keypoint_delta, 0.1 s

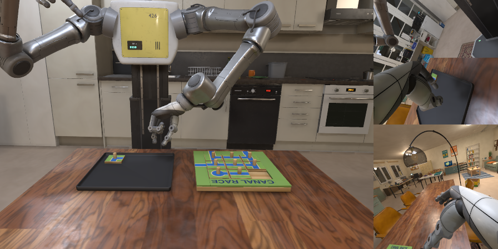R -322 -142 725, 76 62 -18, -14 -13 -98, 104, tips 9 -10 133, 25 112 135, 7 113 135, -11 113 131. L -89 272 814, -24 92 -31, 88 6 -48, 11, tips 15 -31 134, 17 -70 136, 6 -46 79, -11 -44 71. Camera 351, 0 25 97, 100 -1 0

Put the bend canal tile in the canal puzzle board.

R499500500501500500501500500 L452500497486499508498500510t500500500i500500500m500500500r500500500
